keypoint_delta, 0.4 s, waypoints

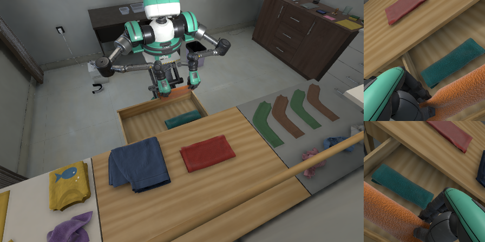R -95 850 890, -3 95 31, 40 29 -87, 8, tips 16 26 125, 21 50 125, 3 48 126, -13 48 122, -28 49 109. L 64 850 959, -20 95 23, -39 -29 87, 7, tips 16 -26 125, 21 -48 125, 3 -48 126, -12 -47 122, -28 -49 109. Base. Camera 1738, 1 80 61, 100 -1 0

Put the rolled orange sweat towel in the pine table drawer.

R502500500502502493495498507t503539484i498479490m502488493r500500500l500500500 L502500500502503493496498506t503461484i498520490m503511494r500500500l500501500 B492479500
